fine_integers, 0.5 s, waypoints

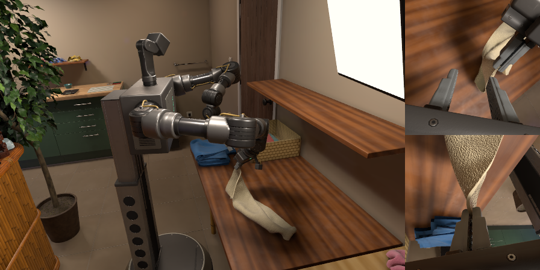R 441 -88 166, -38 41 -83, -75 -66 2, 3. L 424 2 227, 47 -40 -78, -51 -85 14, 42. Base. Camera 339 -1200 822, -5 92 -40, 100 3 -6
44097,-8763,16557,-25502,11653,7937,272,42384,209,22651,26361,-6589,8440,4218,0,0,0

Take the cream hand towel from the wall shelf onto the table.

45415,-10182,18672,-24100,11892,8941,0,42502,-4994,20982,24162,-11076,9231,4218,3,1,1
